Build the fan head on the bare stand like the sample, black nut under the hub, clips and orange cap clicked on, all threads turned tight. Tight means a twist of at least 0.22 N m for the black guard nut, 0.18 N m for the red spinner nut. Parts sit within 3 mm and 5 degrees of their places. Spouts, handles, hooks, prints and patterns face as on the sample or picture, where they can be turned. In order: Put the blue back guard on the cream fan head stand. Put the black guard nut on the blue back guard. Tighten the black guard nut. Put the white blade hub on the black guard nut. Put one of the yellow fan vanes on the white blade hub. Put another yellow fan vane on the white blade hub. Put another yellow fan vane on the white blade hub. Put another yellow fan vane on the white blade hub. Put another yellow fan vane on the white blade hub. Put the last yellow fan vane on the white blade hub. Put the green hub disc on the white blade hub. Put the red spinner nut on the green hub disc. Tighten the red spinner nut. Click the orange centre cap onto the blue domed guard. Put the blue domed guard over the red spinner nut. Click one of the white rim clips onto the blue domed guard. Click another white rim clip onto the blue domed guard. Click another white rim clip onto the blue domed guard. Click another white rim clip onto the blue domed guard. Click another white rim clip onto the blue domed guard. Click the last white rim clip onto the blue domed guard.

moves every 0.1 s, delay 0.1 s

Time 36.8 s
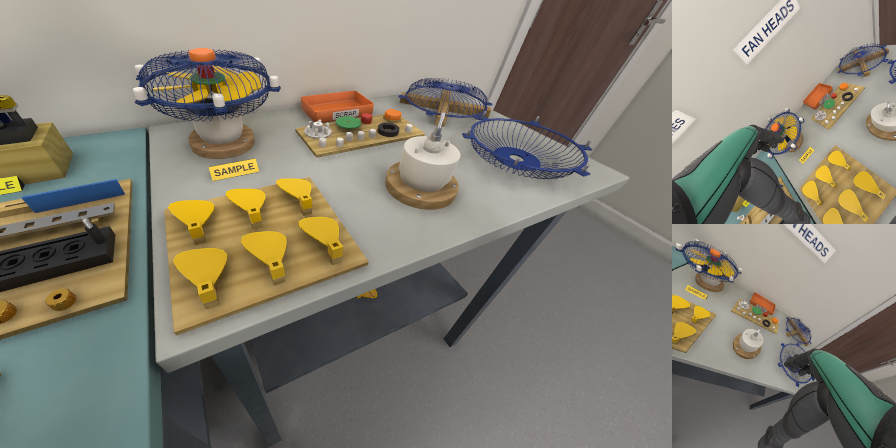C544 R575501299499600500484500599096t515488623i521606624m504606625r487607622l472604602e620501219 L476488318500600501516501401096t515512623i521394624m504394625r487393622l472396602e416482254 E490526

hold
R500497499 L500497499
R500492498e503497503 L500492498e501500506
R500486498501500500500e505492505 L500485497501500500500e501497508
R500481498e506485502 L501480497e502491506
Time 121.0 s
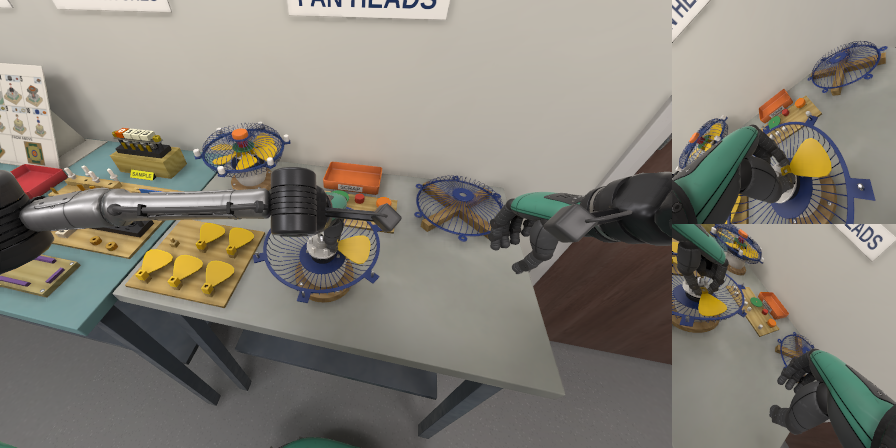C546 R565584318500600500481500598030t515524625i521569626m504570626r488570622l473572609e625543229 L498597336503600505479506402002t516465624i516441625m506455562r489458556l478458551e405550302 E513542

L500500500t502487496i502513496
Lt501496499i501504499
Lt500501500i500499500
L500499500t500501500
L501499500t500502500i500499500
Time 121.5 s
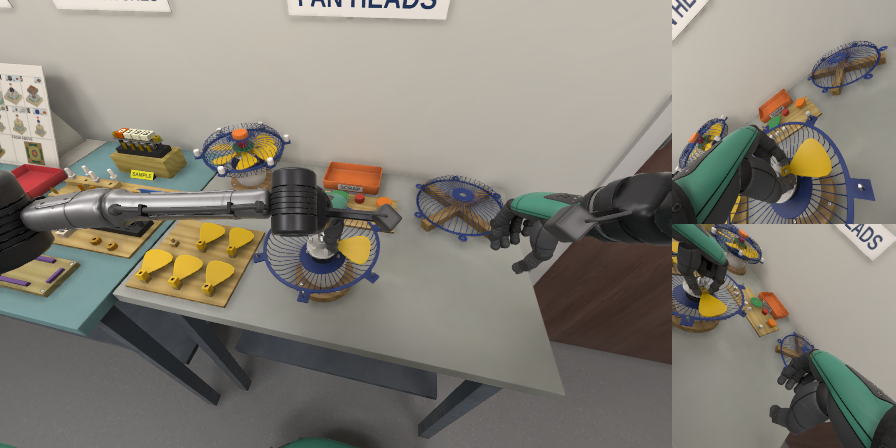C546 R565584318500600500481500598030t515524625i521569626m504570626r488570622l473572609e625543229 L498597336503600505479505402004t516466624i516440626m506455562r489458556l478458551e405550302 E513542

L501498500t500502500i500498500
L501497500t500505500i499495500m500500502r500501501l500501501
L501496500m500503504r501503503
Lm500503506r500502506l501502505
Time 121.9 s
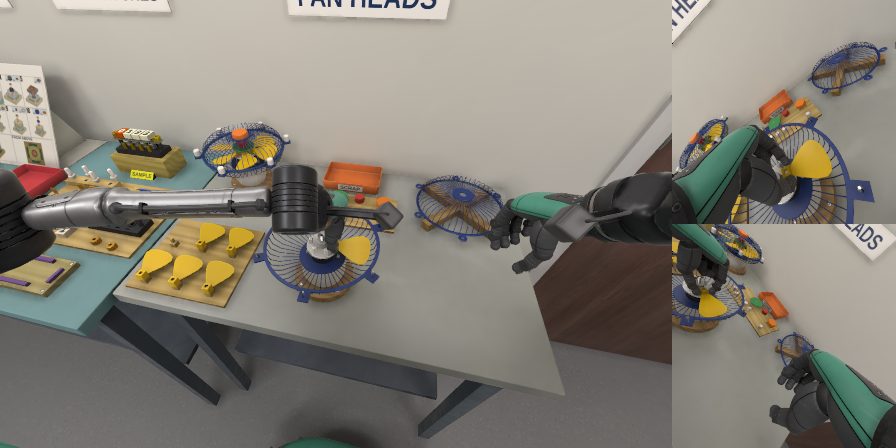C546 R565584318500600500481500598030t515524625i521569626m504570626r488570622l473572609e625543229 L498596336503600505479505402009t516470624i516436626m507455563r490458556l478459551e405550303 E513542

Lm500500505l501501504
Lm500500504r500500503l501501506
Lr500500502
L500498499m500500502r500500502l501501503
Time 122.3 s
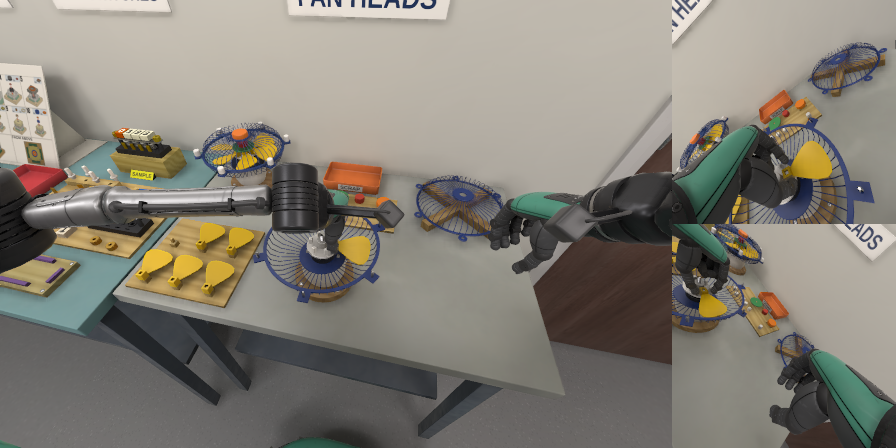C546 R565584318500600500481500598030t515524625i521569626m504570626r488570622l473572609e625543229 L498595336503600505479505402011t516472624i515434626m507457570r490460562l479460557e406550303 E513542

L499489500m500500502r500500502l500500502
L495480501500497500500m500500502r500500502l500500501
L481475499500489500500m500500502r500500502
L464475498500481501500m500500502e487485493
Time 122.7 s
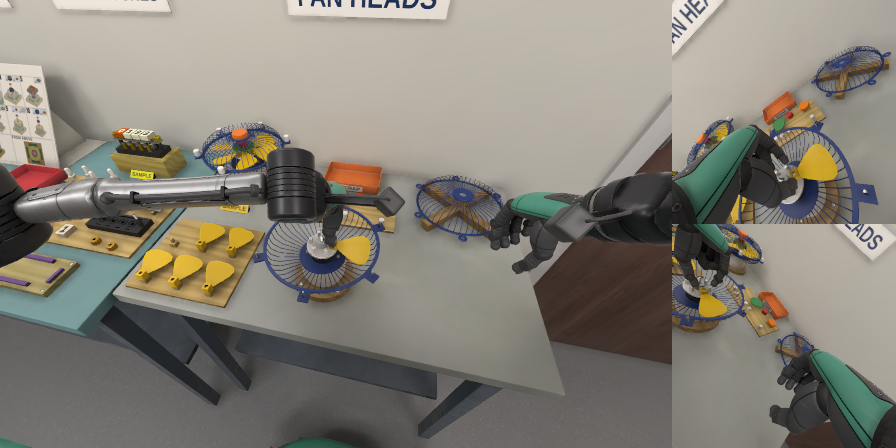C546 R565584318500600500481500598030t515524625i521569626m504570626r488570622l473572609e625543229 L496590336503600505483506402011t516472624i515434626m507457572r490460565l479461559e405548303 E513542

L451484497499474502500
L443494497498469502500m499499501
L440503496498467502500
L440509496498467502500
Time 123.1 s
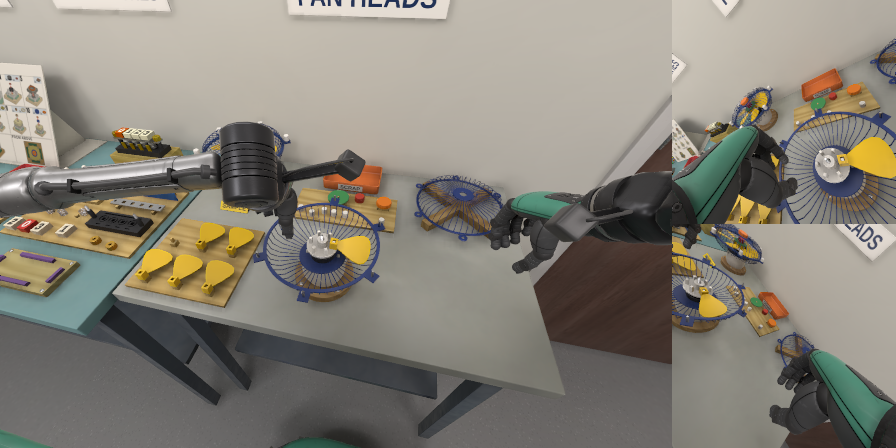C546 R565584318500600500481500598030t515524625i521569626m504570626r488570622l473572609e625543229 L475584335500600504523504403011t516472624i515434626m506457574r490460566l479461559e397544298 E513542

L441512496498467501500m500500501
L441515497498468501500
L441518497498468502500
L442521497497468501500
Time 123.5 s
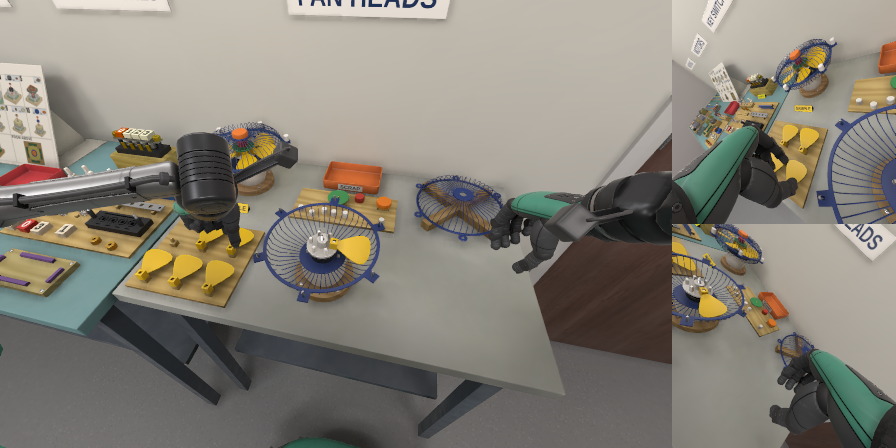C546 R565584318500600500481500598030t515524625i521569626m504570626r488570622l473572609e625543229 L449590333498600501566502425011t516472624i515434626m506457574r490460566l479461559e387543287 E513542

L444524497497470501500
L447527497498471501500
L453529497499474501500
L462529498499479500500
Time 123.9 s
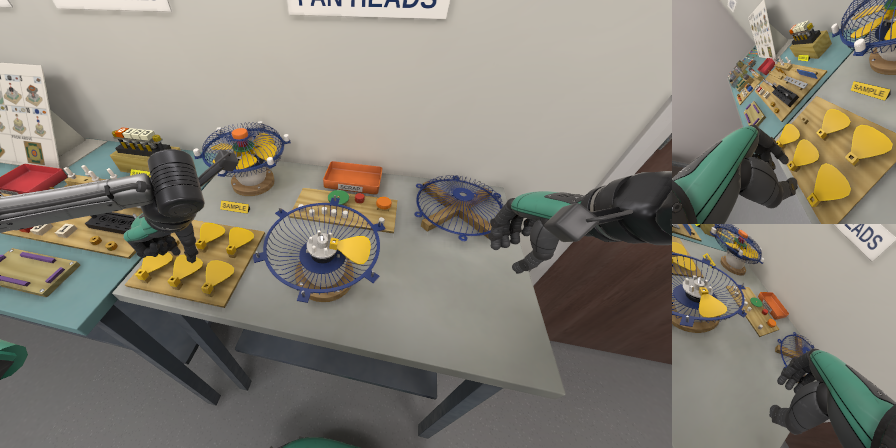C546 R565584318500600500481500598030t515524625i521569626m504570626r488570622l473572609e625543229 L425601332498600496592500461011t516472624i515434626m506457574r490460566l479461559e380541277 E513542

L476525499499487500500
L488519499499494500500
L496511499500498501500
L499503500
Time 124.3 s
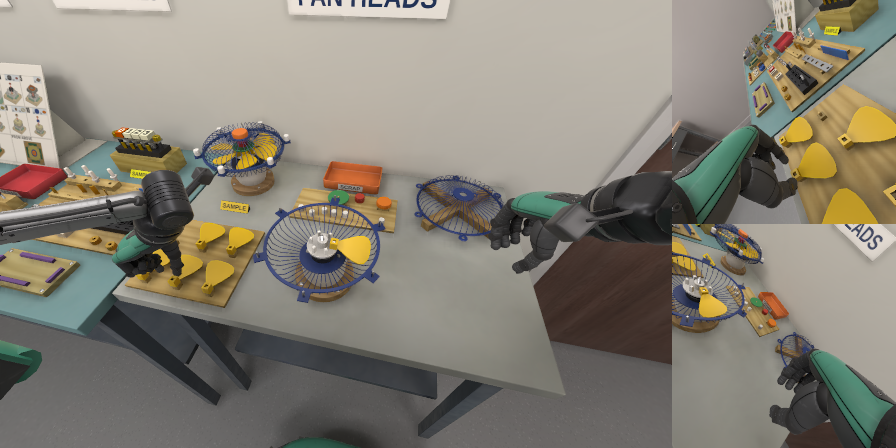C546 R565584318500600500481500598030t515524625i521569626m504570626r488570622l473572609e625543229 L416611331500600494597499477011t516472624i515434626m506457574r490460566l479461559e379541274 E513542

L500499500500500500500
hold
hold
L500507500
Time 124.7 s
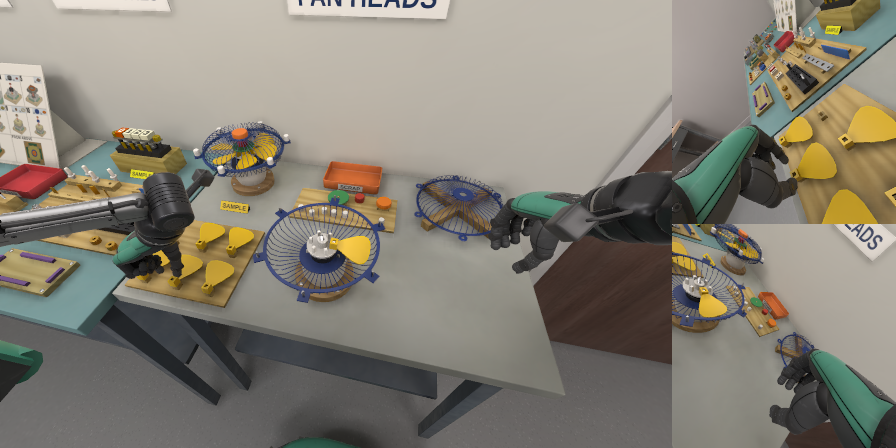C546 R565584318500600500481500598030t515524625i521569626m504570626r488570622l473572609e625543229 L416611331499600495597500477011t516472624i515434626m506457574r490460566l479461559e379541274 E513542

L501514501
L501515500e502502504
L500512500e502500504
L500506500
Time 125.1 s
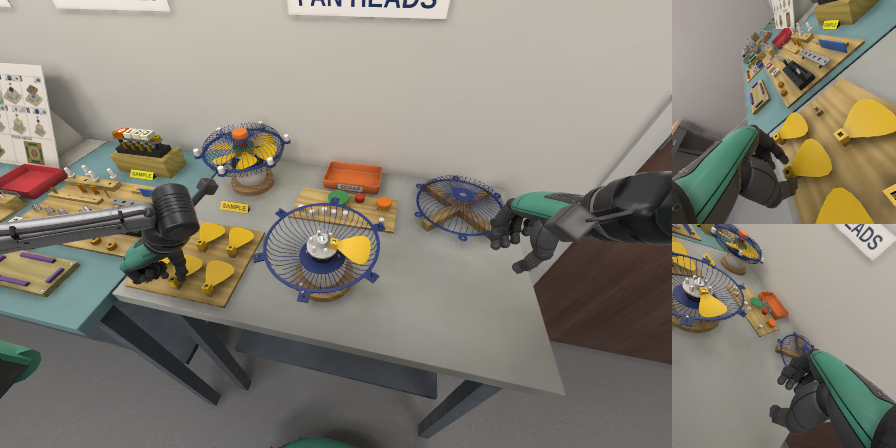C546 R565584318500600500481500598030t515524625i521569626m504570626r488570622l473572609e625543229 L416617331499600494597499477011t516472624i515434626m506457574r490460566l479461559e380543275 E513542

hold
hold
hold
Lt499497500i500505499
Lt499495500i500507500
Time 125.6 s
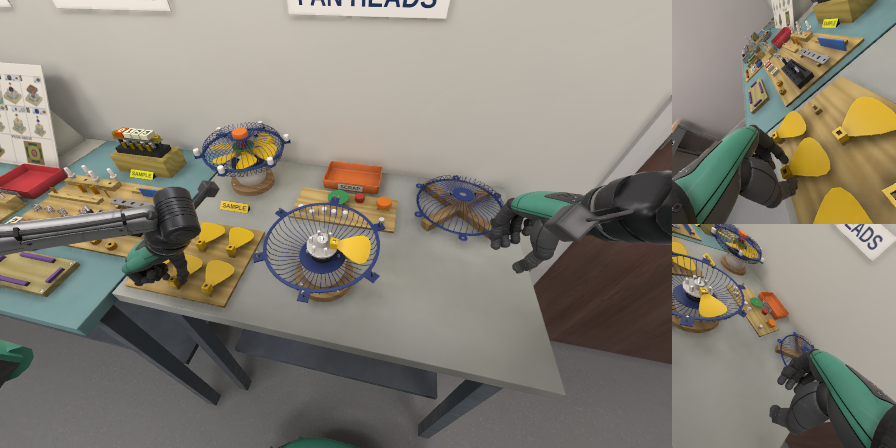C546 R565584318500600500481500598030t515524625i521569626m504570626r488570622l473572609e625543229 L416617331499600495597500477011t516472624i515434626m506457574r490460566l479461559e380542276 E513542

Li500506500
Lt500495500i500506500
Lt500496500i500502499
Lt500499500i500504499
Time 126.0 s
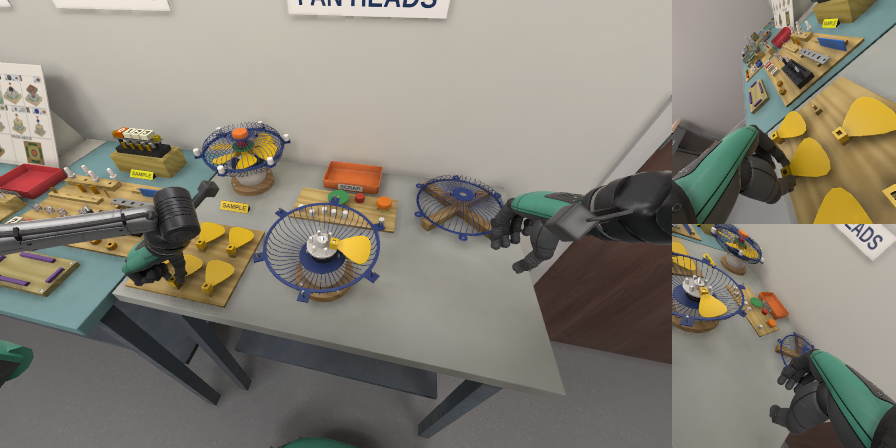C546 R565584318500600500481500598030t515524625i521569626m504570626r488570622l473572609e625543229 L416617331499600495597500477003t515467625i515440626m506457575r490460566l479461559e380542276 E513542

L500500500t501493498i502509497m500500498r500499499l500500499
Lt502487495i503516495m500500497r500500497l500500497
Lt502483494i503518493m500500497l501500497
Lm500500497r500500497
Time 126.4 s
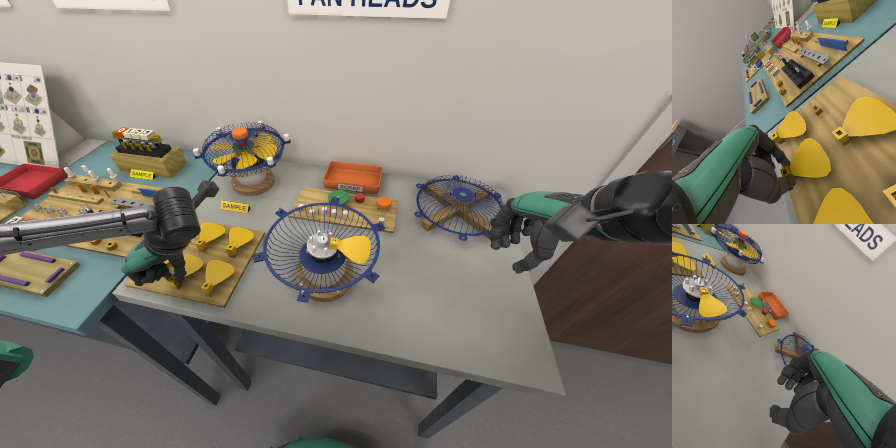C546 R565584318500600500481500598030t515524625i521569626m504570626r488570622l473572609e625543229 L416617331499600494597500477002t515466624i516442626m506456572r490460564l478461557e380542276 E513542

Lt502483494i503518493m500500497r500500497l501499498
Lm500500497l501499498
Lm500500497r500500497l500500498
L500498500m500500497l500500498
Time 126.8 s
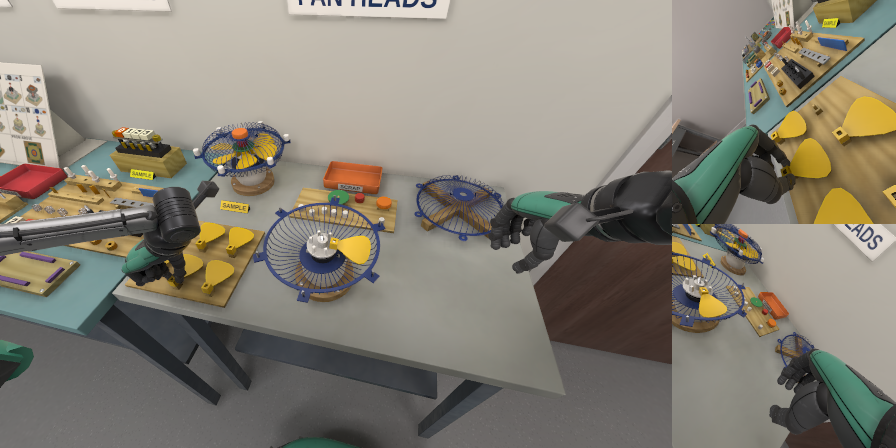C546 R565584318500600500481500598030t515524625i521569626m504570626r488570622l473572609e625543229 L416617331499600494597500477001t515465624i517442626m506456569r490460561l479460555e380542276 E513542

L500492500m500500497r500499497l500500498
L501484500
L503474500500503500500m500500497r500499498l500499498
L508467500500508500500
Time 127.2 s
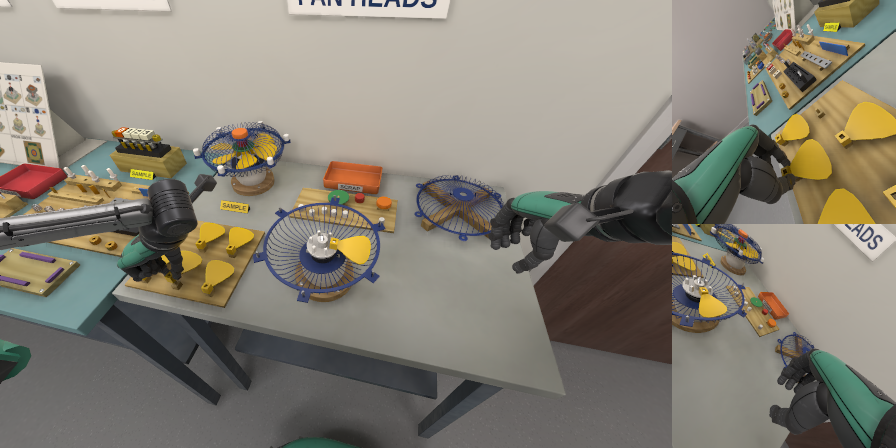C546 R565584318500600500481500598030t515524625i521569626m504570626r488570622l473572609e625543229 L416613331499600495597499477001t515465624i517442626m506456566r490459558l479460553e380541275 E513542

L520461500500519500500
L533458500500531499500t503483494m500499499r500499499l500499499
L540463499500538499500
L543471499500541499500
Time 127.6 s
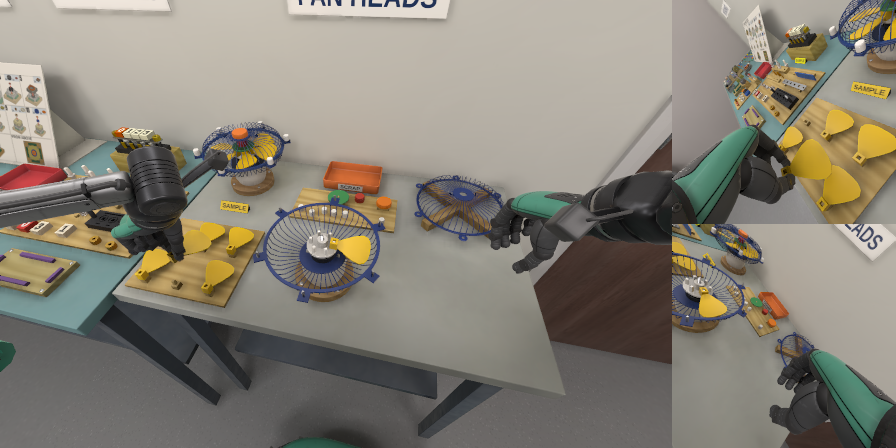C546 R565584318500600500481500598030t515524625i521569626m504570626r488570622l473572609e625543229 L429594331498600496579499439002t515465624i517442626m506455563r490458556l478458551e378537273 E513542

L544477500500543499500r499498500
L545482500500543499500
L545486500500543499500
L545489500499543499500
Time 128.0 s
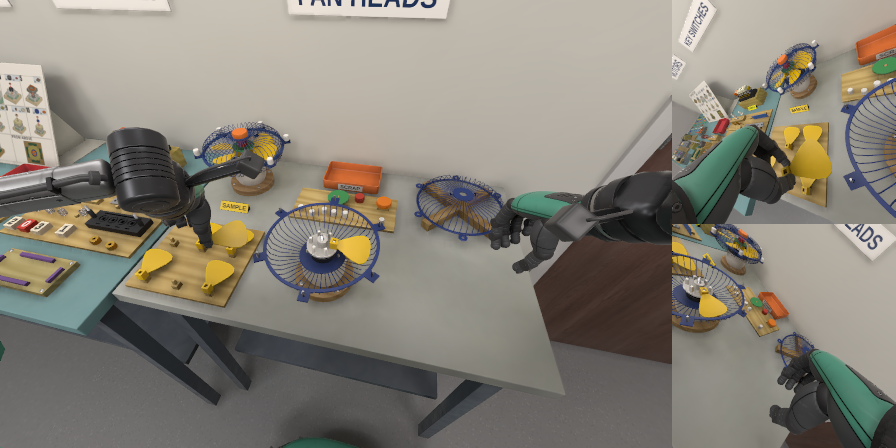C546 R565584318500600500481500598030t515524625i521569626m504570626r488570622l473572609e625543229 L448585331495600498526499403002t515465624i517442626m506455563r490457556l478458551e378536273 E513542

L545492500499543498500
L545494500499543498500
L545496500499543499500e508501515
L545498501499543499500
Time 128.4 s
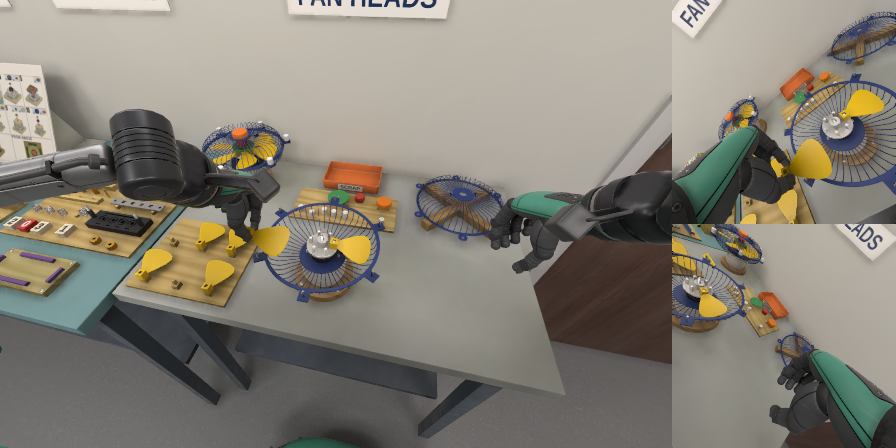C546 R565584318500600500481500598030t515524625i521569626m504570626r488570622l473572609e625543229 L465583331494600499470498405002t515465624i517442626m506455563r490457556l478458551e380537276 E513542

L545501501499543499500
L545505500498542499500
L542511500498539499500
L537515501499534499500
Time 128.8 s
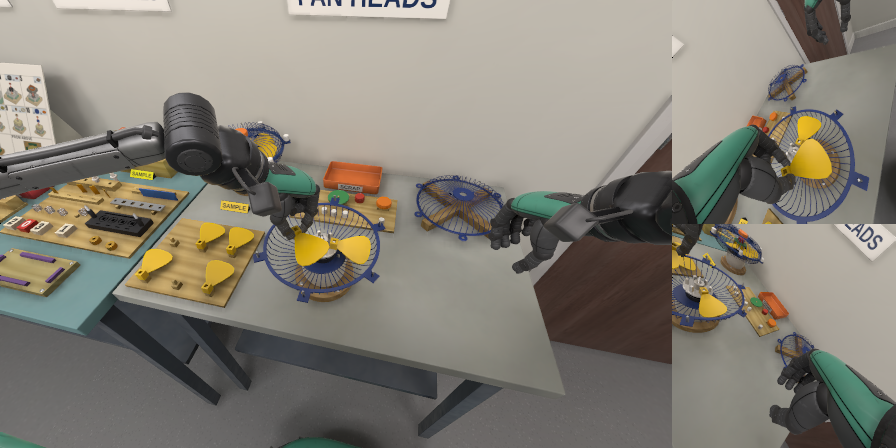C546 R565584318500600500481500598030t515524625i521569626m504570626r488570622l473572609e625543229 L485583331494600501419496441002t515465624i517442626m506455563r490457556l478458551e386540287 E513542

L525517500499524499500
L513517500499513499500
L505511500500505499500
hold
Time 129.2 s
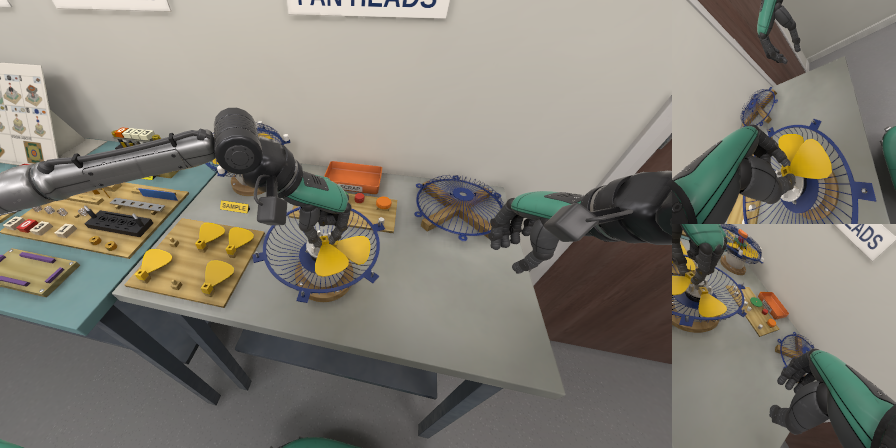C546 R565584318500600500481500598030t515524625i521569626m504570626r488570622l473572609e625543229 L494591331495600502405496469002t515465624i517442626m506455563r490457556l478458551e394545295 E513542

hold
hold
Lt504483494
L500502500500497498500
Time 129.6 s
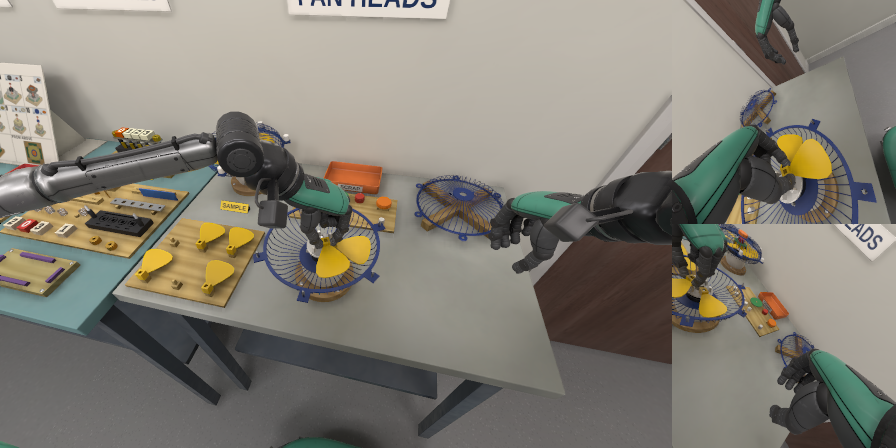C546 R565584318500600500481500598030t515524625i521569626m504570626r488570622l473572609e625543229 L494591331495600502405496469002t515465624i517442626m506455563r490457556l478458551e394545295 E513542

L500505500500494497500
L499506500500495498500
L499505500
L500505500
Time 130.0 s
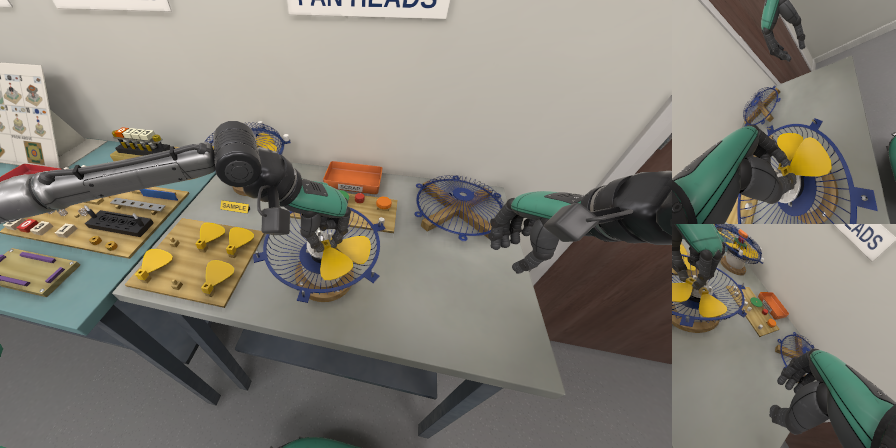C546 R565584318500600500481500598030t515524625i521569626m504570626r488570622l473572609e625543229 L494593331498600502407499463002t517465624i517442626m506455563r490457556l478458551e393546293 E513542

L500505500
L500506500500501500500
L499506500500502500500
L499505499
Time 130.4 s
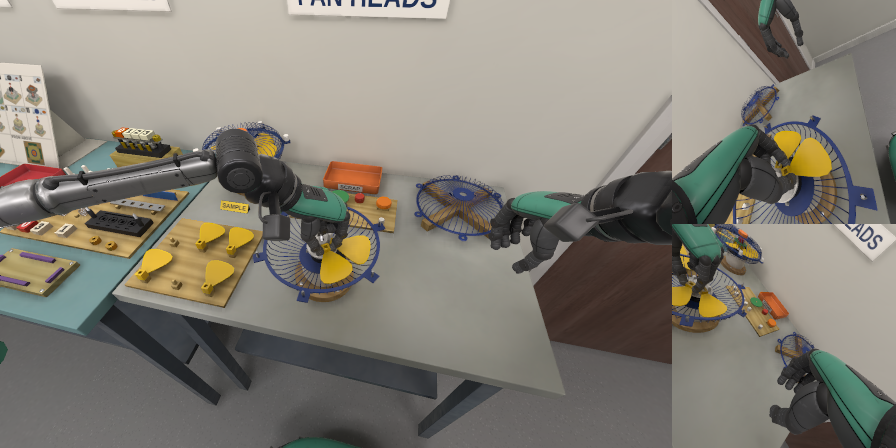C546 R565584318500600500481500598030t515524625i521569626m504570626r488570622l473572609e625543229 L494596331498600502406499465002t517465624i517442626m506455563r490457556l478458551e393547293 E513542

hold
hold
L500500500
hold
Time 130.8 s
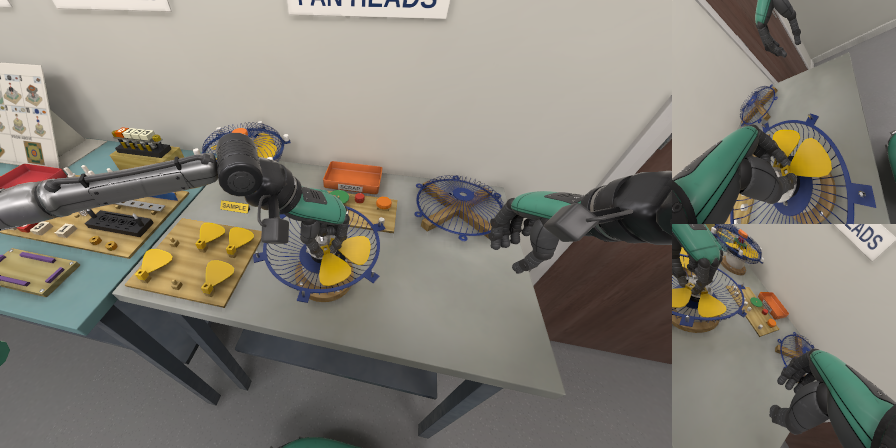C546 R565584318500600500481500598030t515524625i521569626m504570626r488570622l473572609e625543229 L494596331498600502406499465002t517465624i517442626m506455563r490457556l478458551e393547293 E513542

Lt501487496i501513496
Lt500496499i500505499
Lt500501500i500499500
Lt500501500
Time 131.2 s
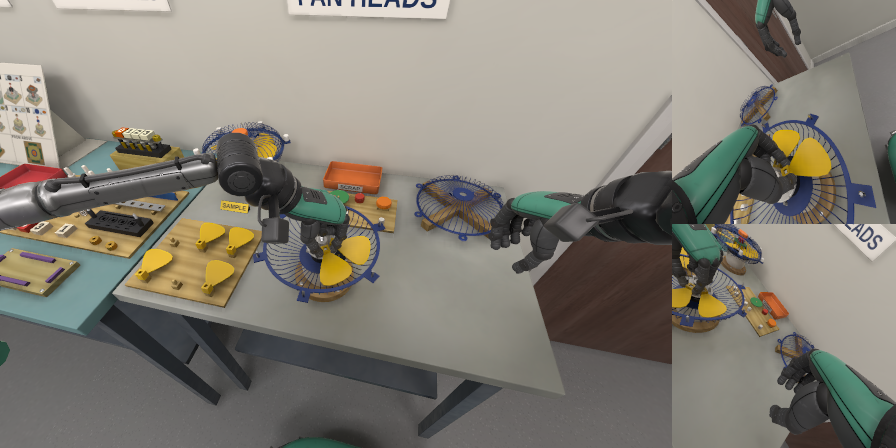C546 R565584318500600500481500598030t515524625i521569626m504570626r488570622l473572609e625543229 L494596331498600502406499465004t516467624i516441626m506455563r490457556l478458551e393547293 E513542

L500499500t500502500i500498500
L500499499t500502500i500498500
L501498498t501505500i500494500m500500502r500501501l500501501
L501497498t500504500i499495499m500499504r500500503
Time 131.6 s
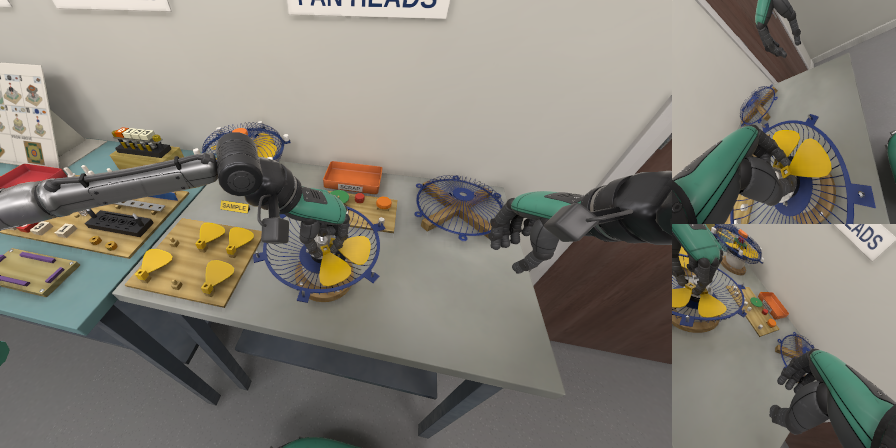C546 R565584318500600500481500598030t515524625i521569626m504570626r488570622l473572609e625543229 L494596331498600502406499465007t516469624i516439626m506455563r490457556l478458551e393547293 E513542

L500496499t499502500m500500505r500501504l501502505
Lm500502507r500501503l501501504
Lt499500500r500502506l501501506
L500499500m500501504
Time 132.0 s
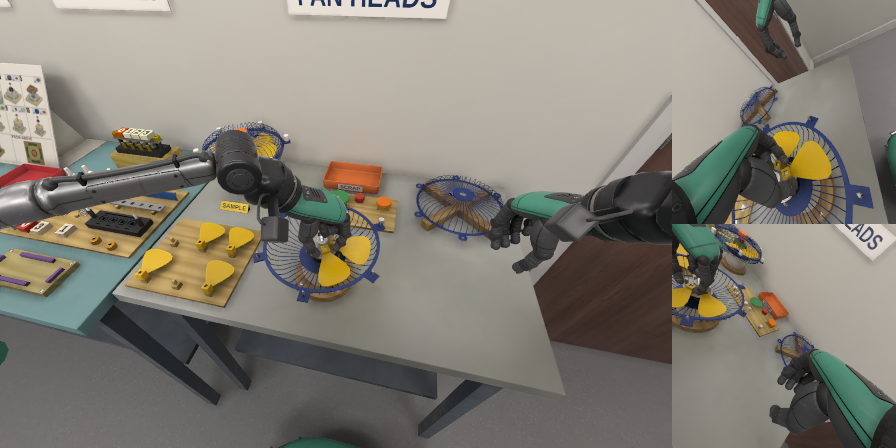C546 R565584318500600500481500598030t515524625i521569626m504570626r488570622l473572609e625543229 L494595330498600502406499465012t515472624i516434625m506456570r490458561l478460555e393547293 E513542

Lm500500502r500502503l500501503
L500498500m500500502r500500502
L499490500500499500500r500500501l500500501
L495481500500496500500r500500501
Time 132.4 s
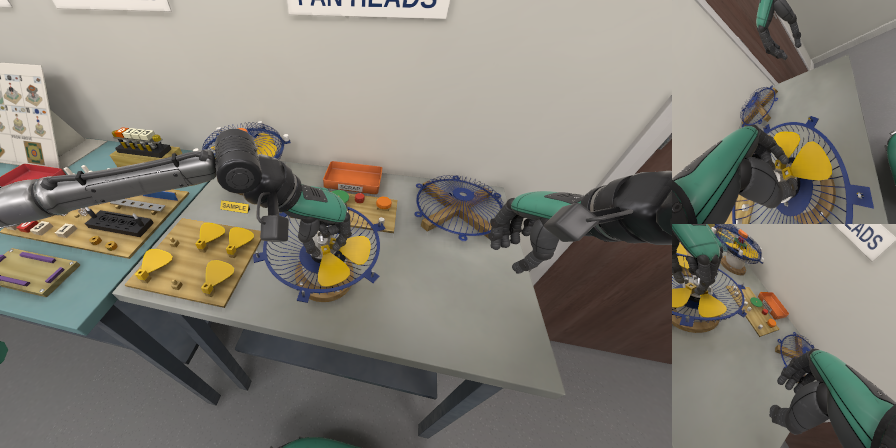C546 R565584318500600500481500598030t515524625i521569626m504570626r488570622l473572609e625543229 L494594330498600502406499465011t515472624i516434625m506457573r490460565l478461559e393546293 E513542

L480477501500485500500
L463480501500472500500
L451488502501463500500
L446498502501459501500
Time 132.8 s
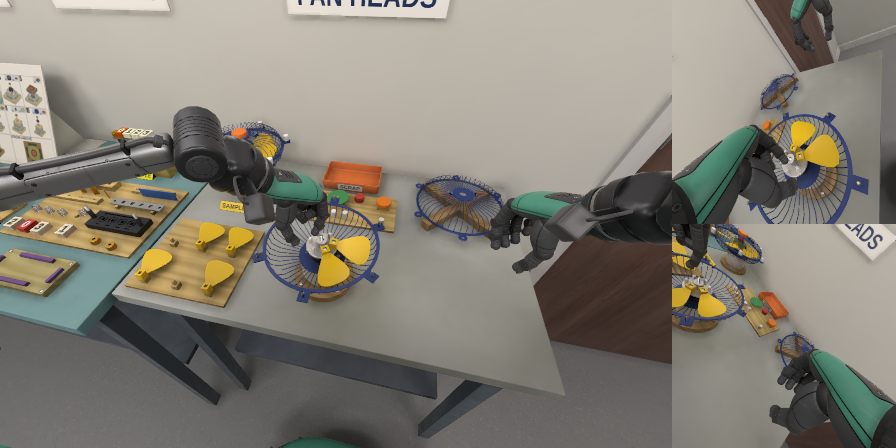C546 R565584318500600500481500598030t515524625i521569626m504570626r488570622l473572609e625543229 L480585331498600502426500433011t515472624i516434625m506457574r490460566l478461560e383540282 E513542

L445505502500458501500
L445510503500457501500
L444513503500457501500
L444514503500457501500
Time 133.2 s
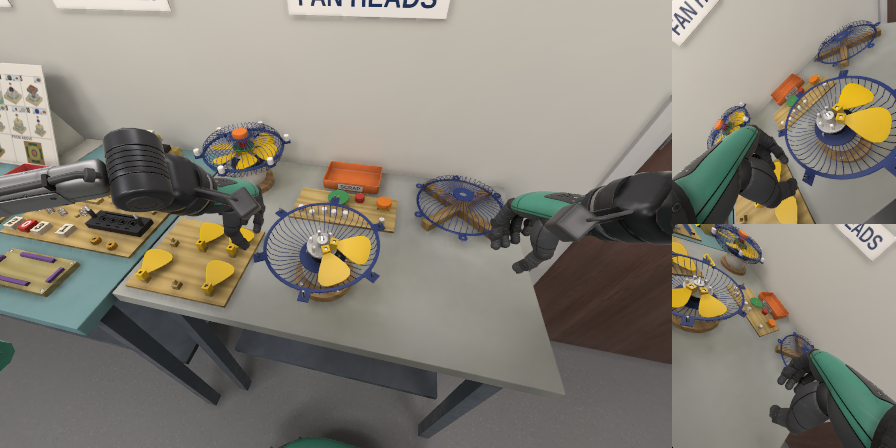C546 R565584318500600500481500598030t515524625i521569626m504570626r488570622l473572609e625543229 L456589332497600500481500402011t515472624i516434625m506457574r490460566l478461560e376535268 E513542

L444515503500457501500
L444517503500457502500
L443519503500457502500
L443520503499457502500
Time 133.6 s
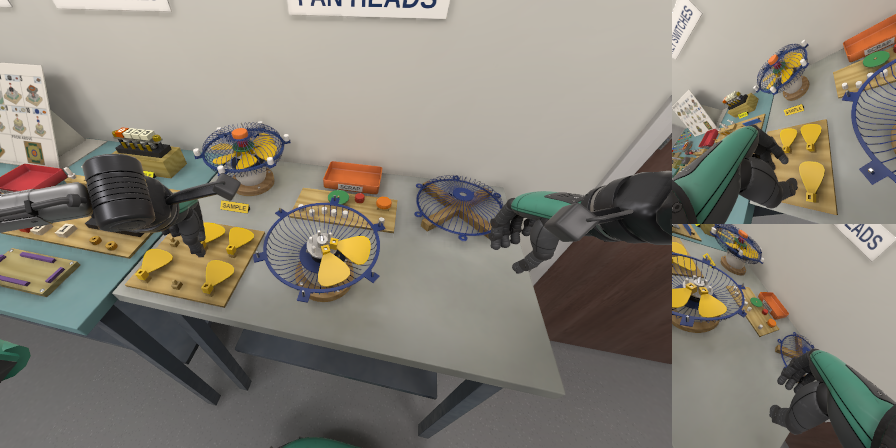C546 R565584318500600500481500598030t515524625i521569626m504570626r488570622l473572609e625543229 L434595334497600499536500407011t515472624i516434625m506457574r490460566l478461560e375533263 E513542

L444521503499457501500
L445523503499458501500
L448523503499461501500
L455522502499466501500
